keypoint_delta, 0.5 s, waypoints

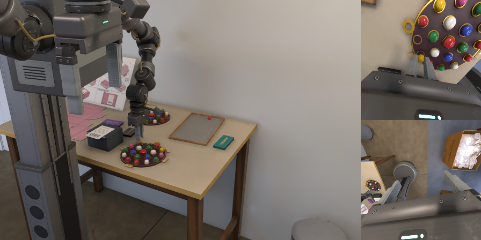R -128 188 510, 0 100 0, -30 0 -96, 110. L -182 729 1394, 0 100 0, -39 0 -92, 16. Base. Camera 779, 0 42 91, 100 0 0

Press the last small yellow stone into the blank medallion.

R500500500 L499525501506500514493500485 B500500500
